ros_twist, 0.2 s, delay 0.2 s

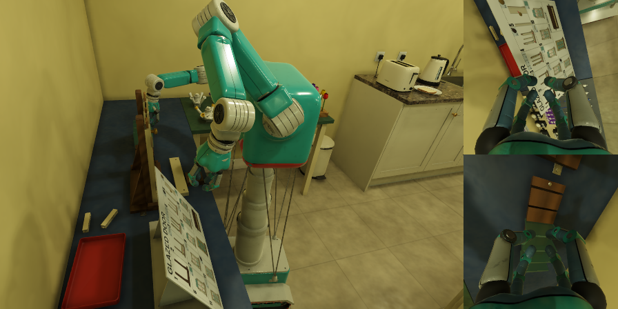R 542 -288 924, 21 5 -98, 92 -35 18, 26, tips 0 -20 123, 20 0 123, 0 20 123, -20 0 123. L 274 441 1140, 30 -15 -94, -81 -56 -16, 19, tips 0 16 123, 17 0 123, 0 -16 123, -17 0 123. Base. Camera 279 992 1585, -11 -83 -55, -99 9 7

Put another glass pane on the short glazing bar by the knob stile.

right_twist: {linear: {x: 0.059, y: -0.042, z: -0.049}, angular: {x: 0.00, y: 0.38, z: -0.36}}
right_gripper: {position: 0.026}
right_thumb: {thumb_x: 0.000, thumb_y: 0.000, thumb_z: 0.000}
right_index: {index_x: 0.000, index_y: 0.000, index_z: 0.000}
right_middle: {middle_x: 0.000, middle_y: 0.000, middle_z: 0.000}
right_ring: {ring_x: 0.000, ring_y: 0.000, ring_z: 0.000}
left_twist: {linear: {x: 0.002, y: 0.000, z: 0.000}, angular: {x: 0.00, y: 0.00, z: 0.00}}
left_gripper: {position: 0.019}
left_thumb: {thumb_x: 0.000, thumb_y: 0.000, thumb_z: 0.000}
left_index: {index_x: 0.000, index_y: 0.000, index_z: 0.000}
left_middle: {middle_x: 0.000, middle_y: 0.000, middle_z: 0.000}
left_ring: {ring_x: 0.000, ring_y: 0.000, ring_z: 0.000}
cmd_vel: {linear: {x: 0.000, y: 0.000}, angular: {z: 0.00}}
